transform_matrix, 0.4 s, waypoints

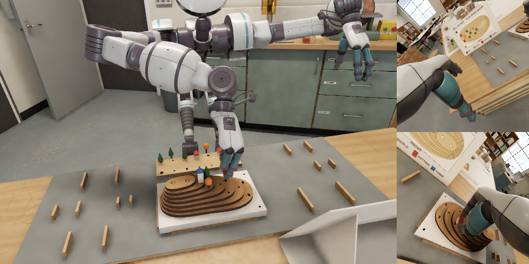R 887 -66 887, -2 -18 -98, 100 -3 -1, 9, tips 21 37 153, 24 77 155, 9 55 79. L 605 474 1041, 0 0 -100, -100 0 0, 119, tips 21 14 152, 30 -130 154, 6 -130 154. Base. Camera 1500 -213 1393, -85 10 -51, 15 99 -6
right matrix: 0.030 0.999 -0.015 0.887 0.984 -0.033 -0.177 -0.066 -0.177 -0.010 -0.984 0.887; gripper: 0.009; thumb: 0.021 0.037 0.153; index: 0.024 0.077 0.155; middle: 0.009 0.055 0.079
left matrix: -0.002 -1.000 0.002 0.605 -1.000 0.002 0.004 0.474 -0.004 -0.002 -1.000 1.041; gripper: 0.119; thumb: 0.021 0.014 0.152; index: 0.030 -0.130 0.154; middle: 0.006 -0.130 0.154
base: 0.000 0.000 0.000

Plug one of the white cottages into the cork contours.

right matrix: 0.031 0.999 -0.014 0.888 0.984 -0.033 -0.176 -0.066 -0.177 -0.008 -0.984 0.876; gripper: 0.000; thumb: 0.022 0.045 0.151; index: 0.025 0.069 0.152; middle: 0.009 0.056 0.079
left matrix: 0.000 -1.000 0.000 0.605 -1.000 0.000 0.000 0.474 0.000 0.000 -1.000 1.041
base: 0.001 0.000 0.000
